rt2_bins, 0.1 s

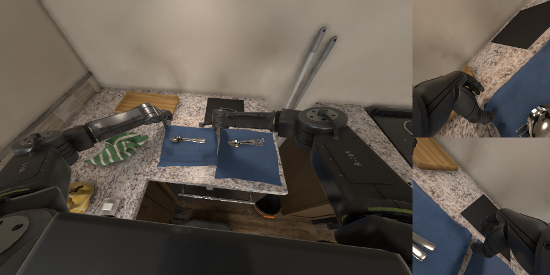R 600 9 984, 6 1 -100, 100 8 6, 27, tips 13 22 104, 17 61 105, 3 61 105, -10 62 102, -23 64 92. L 604 261 975, 5 0 -100, -99 10 -5, 45, tips 12 -9 105, 17 -67 106, 4 -68 106, -10 -68 102, -23 -69 92. Base. Head 6 54. Camera 128 9 1542, 58 6 -81, 10 -100 0

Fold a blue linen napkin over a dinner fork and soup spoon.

0 130 132 123 128 130 126 160 128 128 128 128 128 128 128 128 128 128 128 128 128 128 128 129 130 124 128 129 128 150 128 127 128 128 129 128 128 129 128 128 129 128 128 129 128 128 128 128 128 128
